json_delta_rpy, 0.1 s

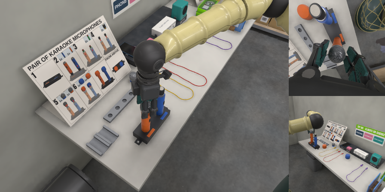R 633 190 192, 1 1 -100, -93 38 -1, 54. Base. Camera 287 469 815, 49 -38 -79, -61 -79 1

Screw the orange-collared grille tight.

{"arm": {"rotation": {"roll": 0.0, "pitch": 0.0, "yaw": -0.3}, "grip": 0.12}}
